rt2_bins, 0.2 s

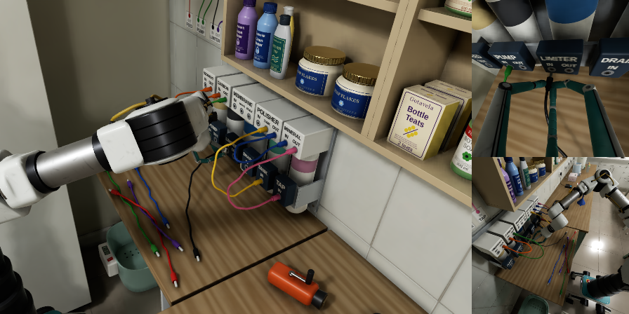R 709 -28 109, 64 27 -72, -22 -83 -51, 8, tips 0 -16 198, 7 4 197, 0 7 194. Base. Camera 126 -899 780, 51 67 -54, 82 -57 8

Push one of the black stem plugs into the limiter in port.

0 133 128 128 128 128 129 234 128 128 128 128 128 128 128 128 128 128 128 128
